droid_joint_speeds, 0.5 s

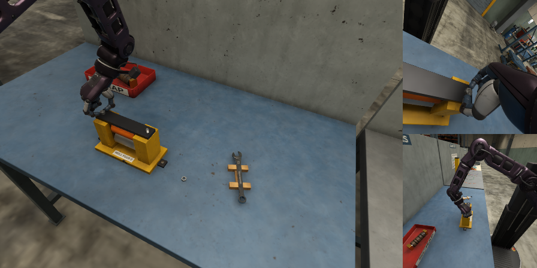R joints -4 118 -73 94 6 58 21, 159 -482 122, 0 0 -100, 26 97 0, 8, tips 14 24 90, 15 52 92, 6 37 53, -9 35 48, -18 35 43. Torso joints 740. Base. Camera -327 -205 573, 34 -60 -72, -84 -54 5

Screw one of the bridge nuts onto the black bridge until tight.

[-0.47, 0.08, 0.78, 0.20, -1.32, 0.12, -0.56, 0.90, 0.000, 0.000, 0.000, 0.000, 0.000, 0.000, 0.000, 0.000, 0.009, 0.000, 0.000, 0.007, 0.000, -0.002, 0.004, 0.000, 0.000, 0.000, 0.000]
